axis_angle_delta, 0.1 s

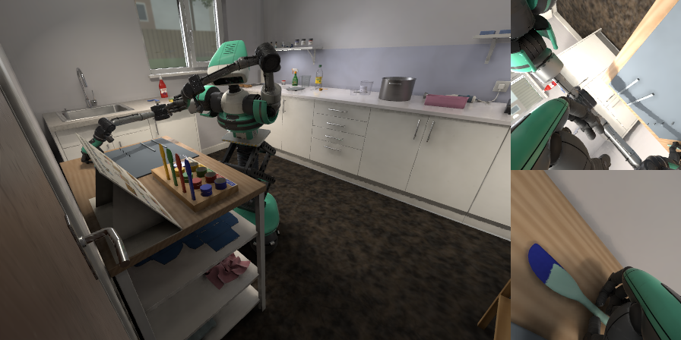R 677 -525 846, -9 -24 -97, 94 -35 0, 6, tips 17 32 105, 18 62 106, 7 44 71, -10 40 62, -21 39 56. L 439 -150 1114, 47 -83 -30, 85 34 41, 28, tips 15 -26 124, 24 -69 126, 6 -68 125, -10 -40 66, -21 -39 60. Base. Camera 1233 761 1347, -78 -43 -46, -47 88 -3

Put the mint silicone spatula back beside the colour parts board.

right position: 0.0 0.0 0.2; gripper: 1.3; thumb: 0.0 -0.5 0.2; index: -0.1 0.5 0.2; middle: 0.0 0.0 0.3; ring: 0.0 0.0 0.3; little: 0.0 0.0 0.3
left position: 0.0 0.0 0.0; gripper: 2.8; thumb: 0.0 0.0 0.0; index: 0.0 0.0 0.0; middle: 0.0 0.0 0.0; little: 0.0 0.0 0.0
base: 0.0 0.0 0.0
